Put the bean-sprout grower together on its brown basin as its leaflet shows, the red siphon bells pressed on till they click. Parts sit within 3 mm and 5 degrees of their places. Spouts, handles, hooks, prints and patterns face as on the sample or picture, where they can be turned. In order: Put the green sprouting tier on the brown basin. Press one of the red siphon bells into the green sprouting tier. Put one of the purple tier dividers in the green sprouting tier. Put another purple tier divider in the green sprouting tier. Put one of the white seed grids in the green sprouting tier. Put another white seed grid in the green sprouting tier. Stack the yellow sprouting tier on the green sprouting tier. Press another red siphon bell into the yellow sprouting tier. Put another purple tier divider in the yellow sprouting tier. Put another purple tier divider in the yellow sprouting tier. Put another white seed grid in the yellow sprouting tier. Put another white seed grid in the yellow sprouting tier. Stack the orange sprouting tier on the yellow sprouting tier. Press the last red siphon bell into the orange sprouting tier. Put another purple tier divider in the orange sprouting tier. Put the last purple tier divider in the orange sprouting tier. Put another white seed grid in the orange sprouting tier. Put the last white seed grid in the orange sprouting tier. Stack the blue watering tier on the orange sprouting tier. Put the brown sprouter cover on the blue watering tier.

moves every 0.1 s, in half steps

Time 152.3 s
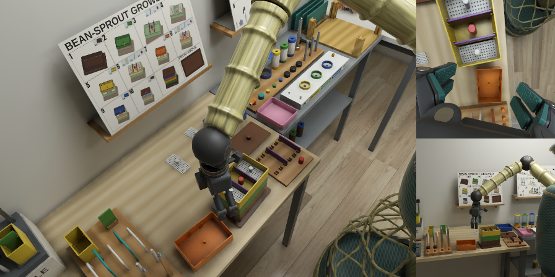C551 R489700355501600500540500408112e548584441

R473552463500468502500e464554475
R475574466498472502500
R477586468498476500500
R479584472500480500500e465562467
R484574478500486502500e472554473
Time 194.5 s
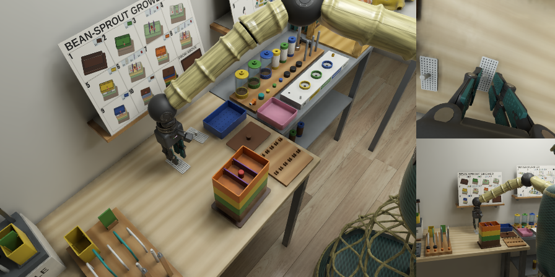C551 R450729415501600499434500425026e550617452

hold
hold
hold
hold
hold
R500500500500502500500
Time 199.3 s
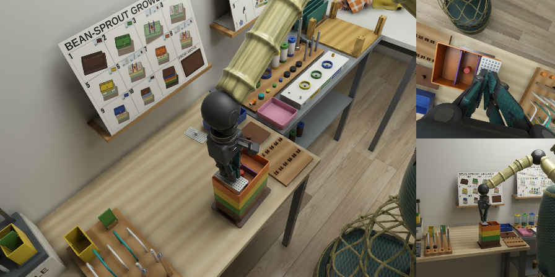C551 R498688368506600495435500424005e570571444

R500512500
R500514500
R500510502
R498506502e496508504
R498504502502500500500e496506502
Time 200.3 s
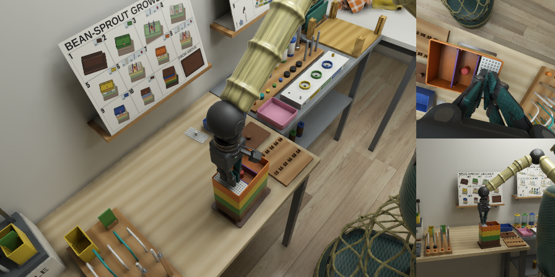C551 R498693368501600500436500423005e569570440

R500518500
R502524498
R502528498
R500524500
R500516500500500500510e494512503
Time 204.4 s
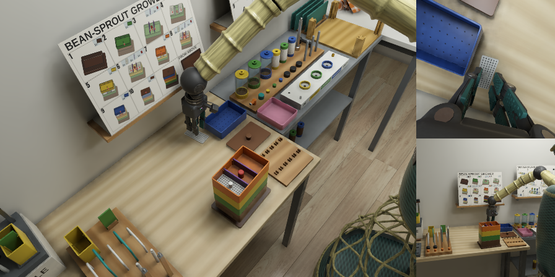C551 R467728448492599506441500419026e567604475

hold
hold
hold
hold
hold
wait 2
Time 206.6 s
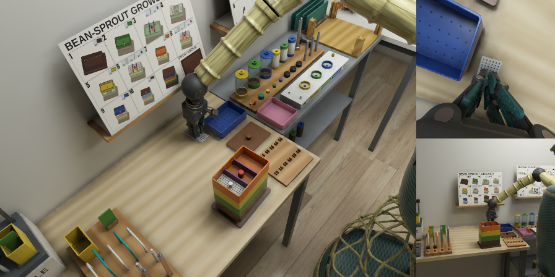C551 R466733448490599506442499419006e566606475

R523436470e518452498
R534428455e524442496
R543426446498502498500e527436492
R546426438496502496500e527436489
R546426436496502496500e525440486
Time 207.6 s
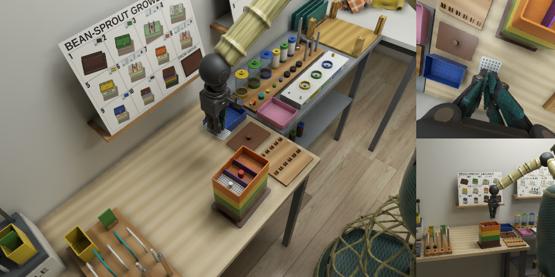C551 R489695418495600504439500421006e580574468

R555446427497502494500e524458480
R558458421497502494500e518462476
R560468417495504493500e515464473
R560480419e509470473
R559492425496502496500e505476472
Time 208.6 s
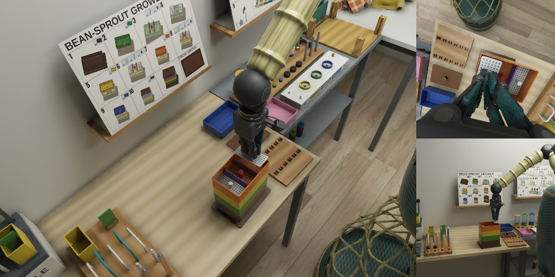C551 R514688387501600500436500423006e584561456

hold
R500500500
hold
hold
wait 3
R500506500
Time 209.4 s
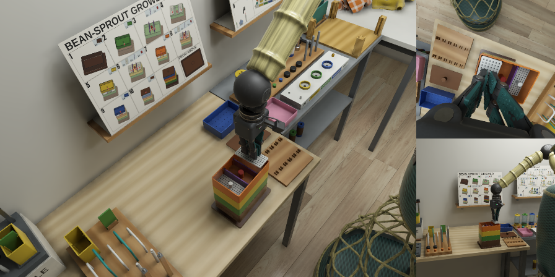C551 R514688387501600499436500423006e584561456

R500512500
R500512500
R500510500
R500508502
R498506502
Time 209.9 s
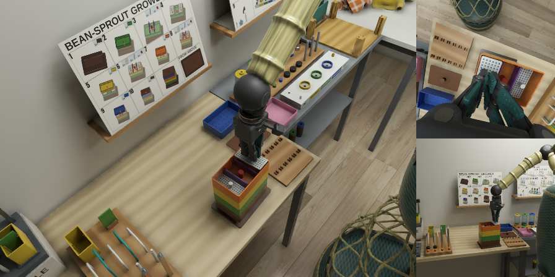C551 R514691387501600499436500423006e583562455

R500504500504502504500
R502506498505502509500
R504506496505500509500
R504506498506500505500
R502512500e495500491
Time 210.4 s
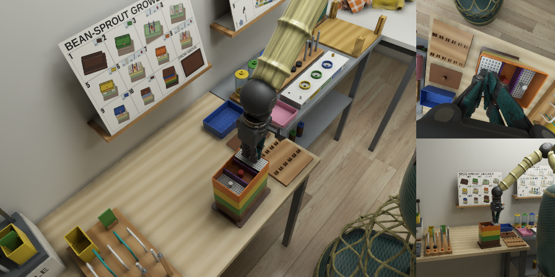C551 R514693387496600503435500424006e583559450

R500518498
R500524498
R500526500
R500524500
R500518500500498502510
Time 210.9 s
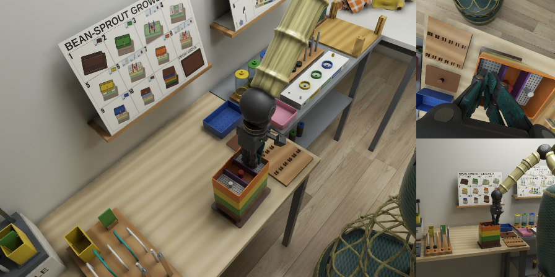C551 R514700387496600504435500424006e580561448

R500508500500500502503
R502500500500500500505
R500502498
hold
hold
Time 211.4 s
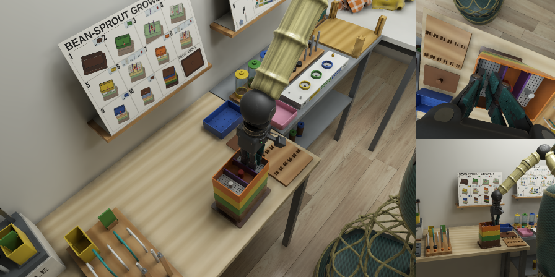C551 R514700387496600504436500423012e579561447

hold
hold
hold
hold
hold
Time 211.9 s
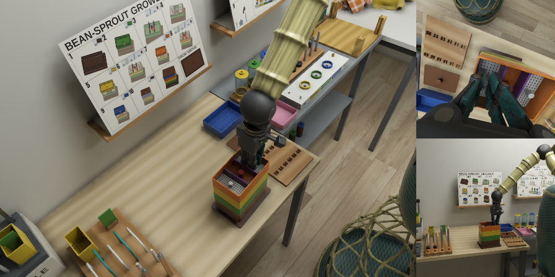C551 R514700387496600504436500423012e579561448

hold
hold
hold
R500498500
R500488500
R500474500e513494511
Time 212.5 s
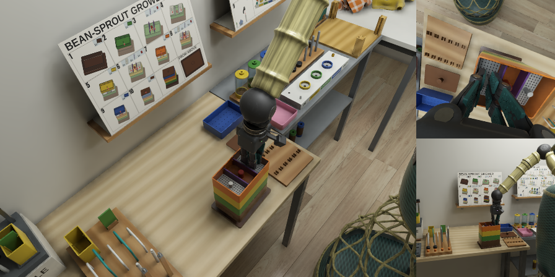C551 R514698387496600504436500423012e580561448

R502460502e520488518
R501454510500498500500e526486521
R501462530502488498500e527492537
R501476552502480498540e527506555
R500490568502472498540e524516565
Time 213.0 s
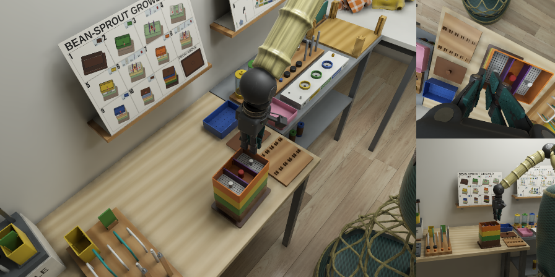C551 R514689395496600504444501417017e587559457

R499500574502466496540
R495506570502464496540
R492508564502464498540
R490512559502466498540e509532551
R488516559504466496534e505536549
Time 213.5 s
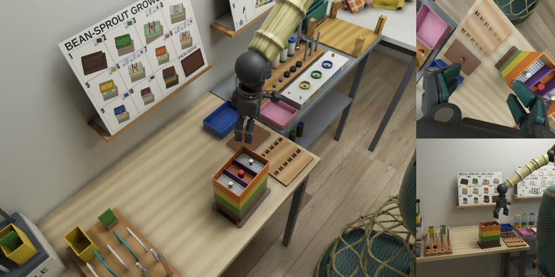C551 R513691413497600505475504403111e591567474

R487520557504466496500
R487524553504464498500
R487526553502464498500
R487530553502466496500e500540538
R485534555502466496500e499542536
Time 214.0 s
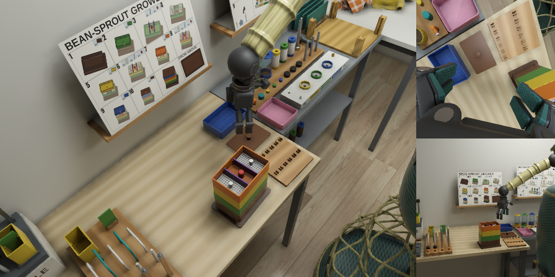C551 R509698429499600506509506401112e592577485

R483538553502466498500e499540532
R483538553502466498500e499540530
R485538553502466496500e497540528
R483540557502464496500e499540528
R482540559502464498500e500540526
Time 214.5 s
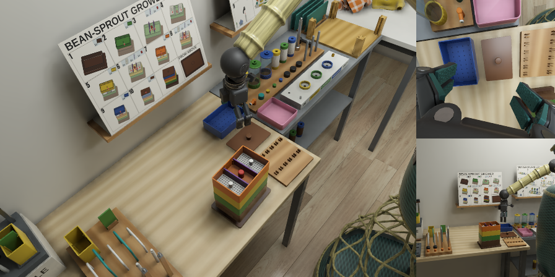C551 R504708442500600506539506408112e592588493

R482542559504466498500e500542526
R482544563502466496500
R482546567502466496500
R481548569502468498500
R487544557502476498500
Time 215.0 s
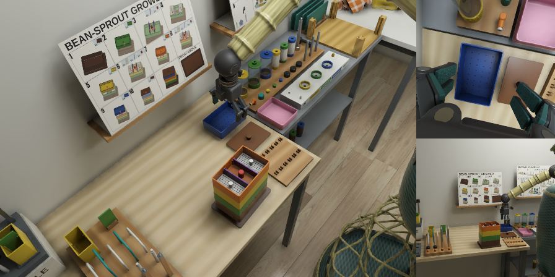C551 R499722462500600508568505427112e592600500

R490538543502484498500e500536516
R494528524502490500500e501526512
R497520510
R500510500
hold
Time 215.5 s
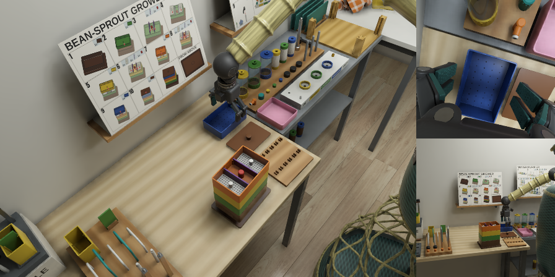C551 R498728466500600509573506432112e591606502

R500498498500500500500
hold
hold
hold
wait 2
R500510500
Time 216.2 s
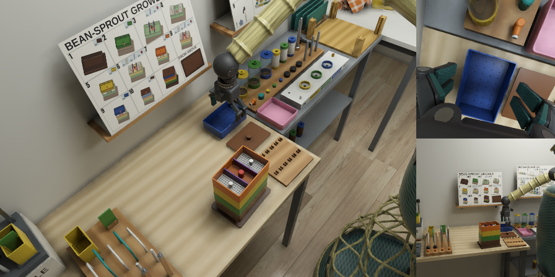C551 R498728466500600509573506432112e591606502

R500520500
R500526502
R500526502
R500526502
R500522500
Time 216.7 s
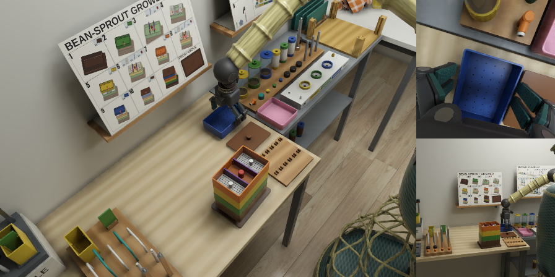C551 R498734467500600509573506432112e589609502

R500514500
R500506500
hold
R500500500
R500500500500500500480
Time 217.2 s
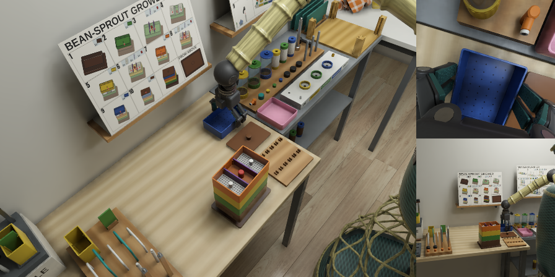C551 R498737467500600509573506432112e588610501

hold
hold
hold
R500496500
R500488500e508498505
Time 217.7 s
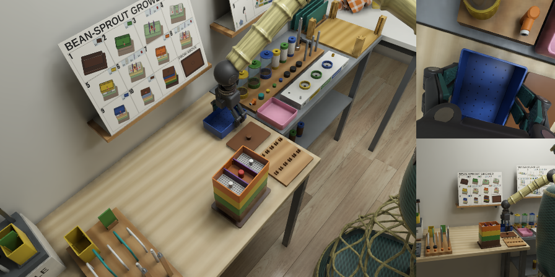C551 R498736467500600509573506432100e588610501

R500474496e510492505
R502452480e510474499
R504436462e509460491
R505428442500498500500e504454482
R507424430e498452476
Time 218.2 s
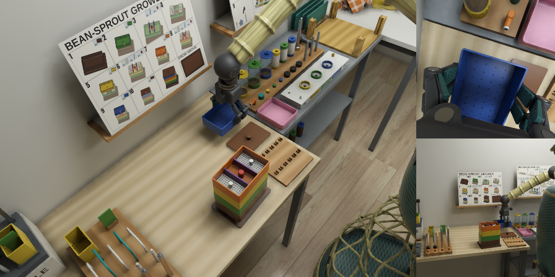C551 R499721458500600509573506432100e590603500

R507424424e498452474
R507428422e497454472
R508428420500498500500e495456469
R508428420
R508430418498498500500
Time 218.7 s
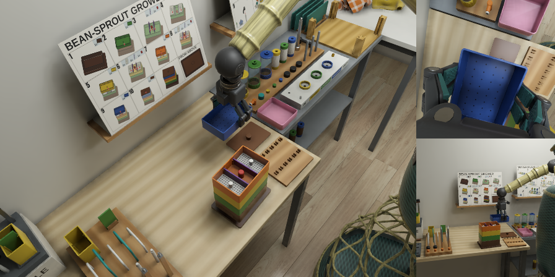C551 R501702436500600509574507433100e590589492

R508432416498498498500e491462465
R508440414e487466463
R509448408500498500500e484466458
R509456402498496500500e480470454
R511464401e477474450
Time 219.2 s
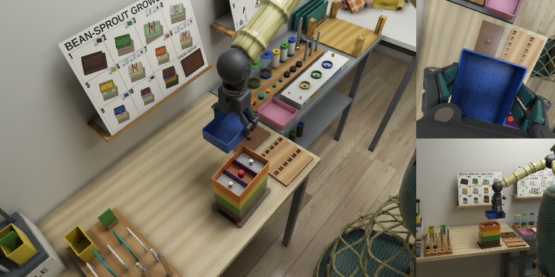C551 R504687411500600509576506435100e586579480

R512476397500498500500e471480445
R510486398
R509494400498498500500
R509498406498498500500e467494447
R509504423
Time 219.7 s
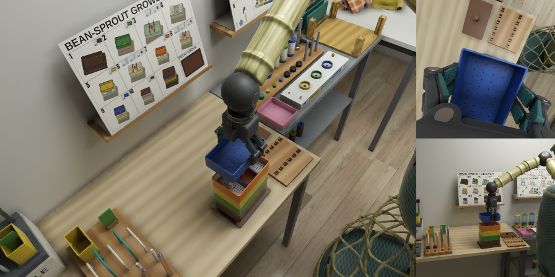C551 R506685385500600509576506436100e577575464

R505510442498498500500
R503514468
R501516488
R500510498
hold
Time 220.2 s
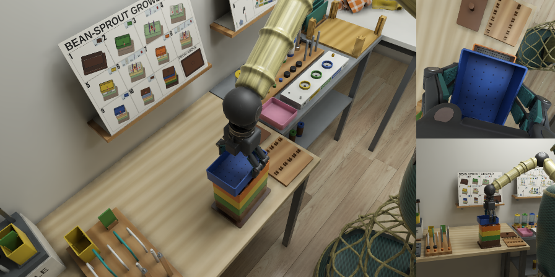C551 R507689379500600508577505436100e573575458

hold
hold
hold
hold
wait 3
R506502505502500502500
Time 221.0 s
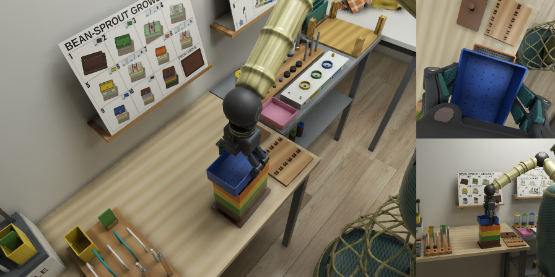C551 R507689379500600508577505436100e573575458

R511506511
R513508513e507502513
R511510513500502502500e505504513
R507510509
R504508502
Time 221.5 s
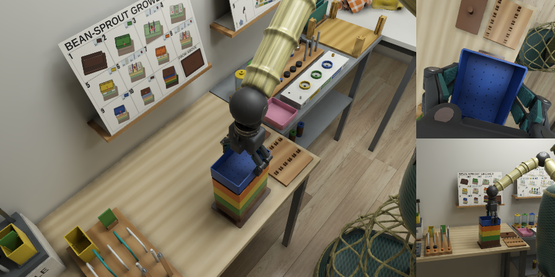C551 R510691382499600509576507436100e574575460

R502506498
R500508500
R500508502
R500506500502500500512
hold
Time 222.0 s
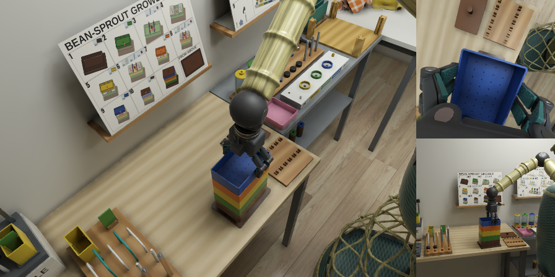C551 R510693382499599510576507436111e573576460

hold
hold
hold
hold
hold
R500488500
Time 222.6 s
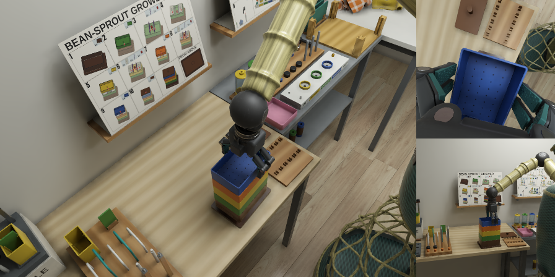C551 R510693382499599510576508436112e573575459

R500474500
R500460500e515488509
R502452502
R503448510498506500500
R502450522498512500460
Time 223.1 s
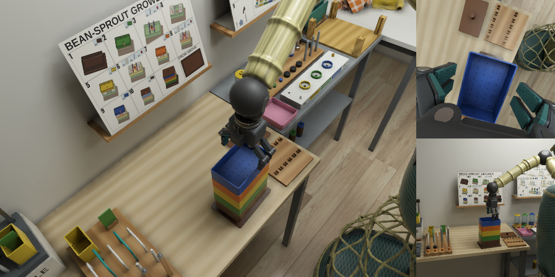C551 R510683383498600510575507434112e578571461

R505468537498522502460e530484525
R506488547498530502460e529490531
R505496551498534502460e528490527
R504498547498534502464e526490523
R504498541498534502500e524490518
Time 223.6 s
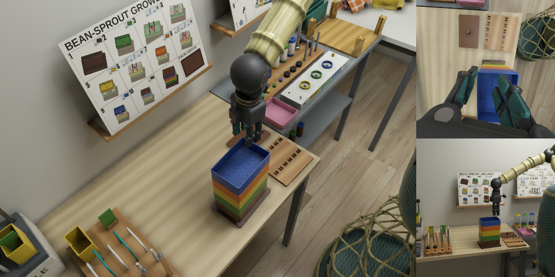C551 R511678395499600508555507417034e586567468

R504498539498534502500e525490516
R504498541498534502500e525488516
R504498539498534502500e523490514
R505500537498534502500e521490512
R505500535498534502500e521490512
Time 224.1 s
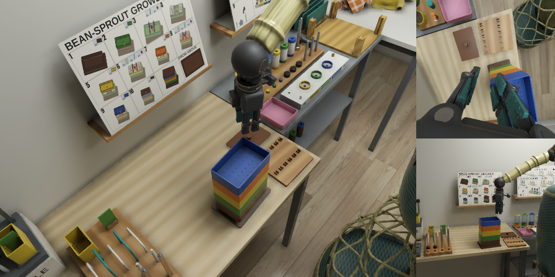C551 R512678406499600505525505403034e593565473

R503502534498534502500e519492510
R503506534498534500500e515494509
R505512537498536500500e513496509
R503516536500534502500e513496509
R505524537500534502500
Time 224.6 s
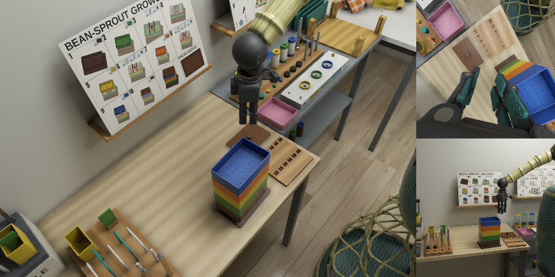C551 R513680416500600504492504400034e597563476

R505534537498534500500
R503552534498532500500
R503568536498534500500e487518507
R504580539498534500500e481524508
R506586541498534502500e477526508
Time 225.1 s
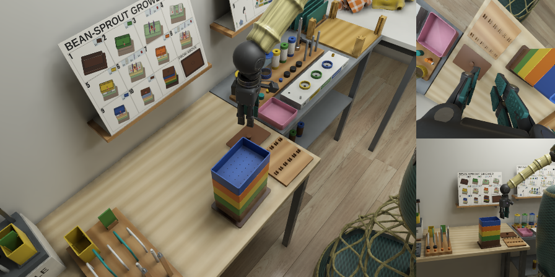C551 R514696426501600502460502408034e595567478

R506590543498534502500e475530506
R504590543500530500500e473534506
R504586541500528500500e471536505
R504580539498524500500
R503568530500518500500
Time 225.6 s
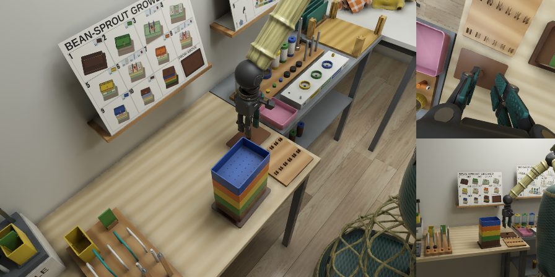C551 R516720437501600500436500423034e588577480

R504554520500512500500
R503536510
R502522502500502502500
R500508500e496506500
Re500504504
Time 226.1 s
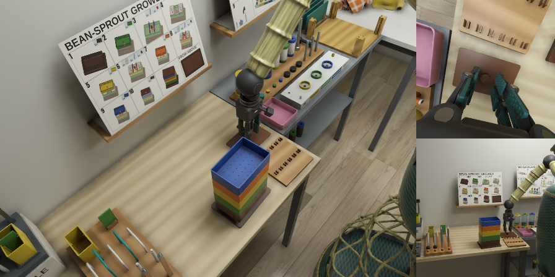C551 R516729440500600499432500427034e584581480

hold
hold
R500500500
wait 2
R502512500
R502522500
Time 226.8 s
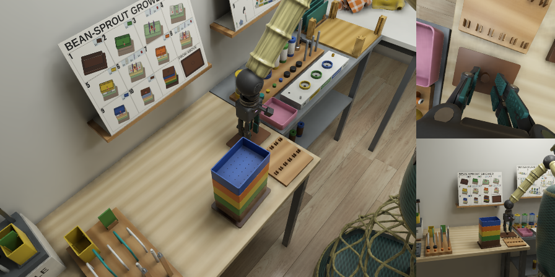C551 R516730440500600499432500427034e584581480

R500528500
R500526500
R500516500
R500506500
hold
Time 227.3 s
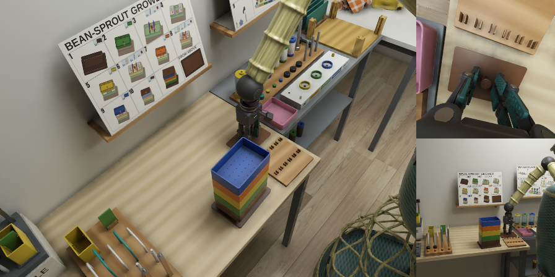C551 R516736441500600499432500427034e581584479

hold
R500500500500500500476
hold
hold
hold
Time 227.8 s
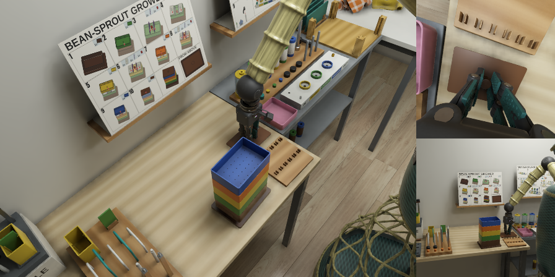C551 R516736441500600499432500427018e581584479

R500496498
R498486498
R496472496e514488505
R489448489e520478504
R482426478e522468496
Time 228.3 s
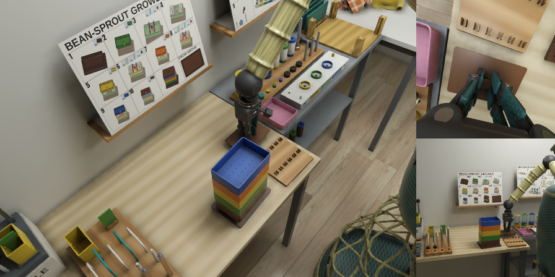C551 R514727439500600499432500427018e583581479

R473412467e521464488
R468406461500498498500e518464484
R468402459e516464481
R470404457e516464481
R474406455e514464479
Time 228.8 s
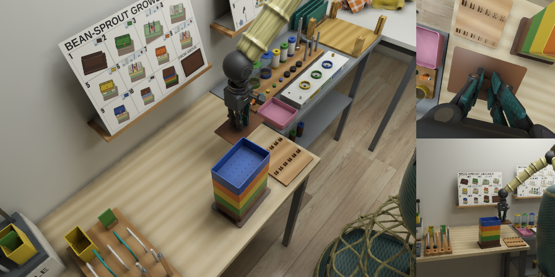C551 R506702428501600500432500426018e588571475

R474404453500498500500e514464477
R476406452e513466473
R479410446500498500500e509468471
R480418434e502472462
R481434420500498500500e490476453
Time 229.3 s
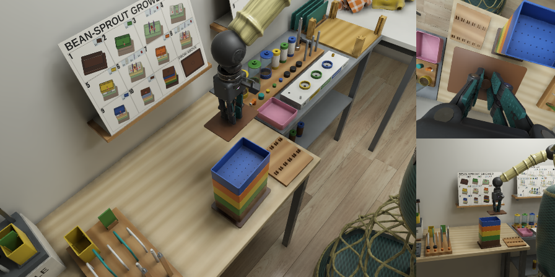C551 R500678413501600500434500425018e591562466

R489460405500496500500e481482446
R498480397e475486441
R508494398500498500500e477488442
R517500403e481488446
R519504421498498500500
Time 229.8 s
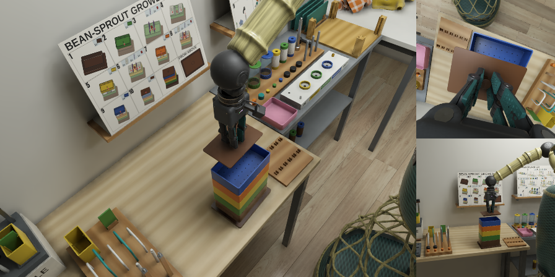C551 R502674386501600501435501424018e585557450

R517508443
R513514469
R507516487
R500510496
hold
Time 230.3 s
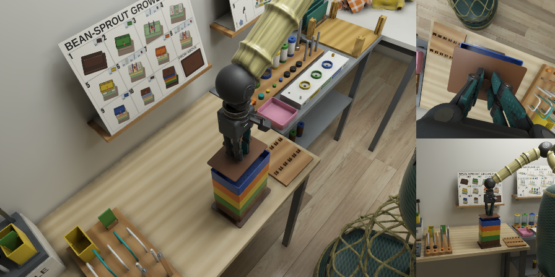C551 R504678380501600500436501423018e583557445

hold
hold
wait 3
R507506495
R513514491500500502500
R511516491
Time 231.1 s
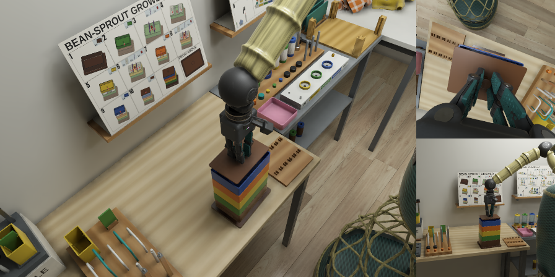C551 R505679379500600500436500423018e583557444

R509512493
R504512496
R500512498
R500508498
R500506498500500500512
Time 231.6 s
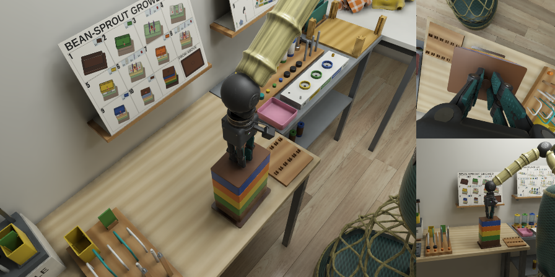C551 R506683378500600500436500423018e582557443

hold
hold
hold
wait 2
R500488500e503500510
R500474500
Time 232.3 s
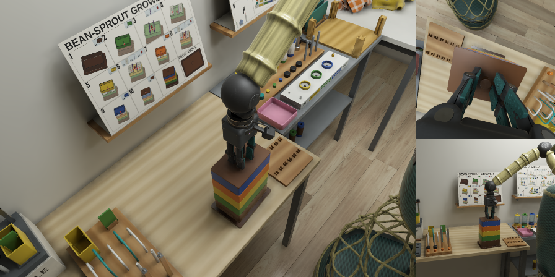C551 R506682378500600500436500423030e582557444

R502456500
R506442501500500500540
R516438502500500500540e535476515
R532442505500500500540
R560454508500500500529
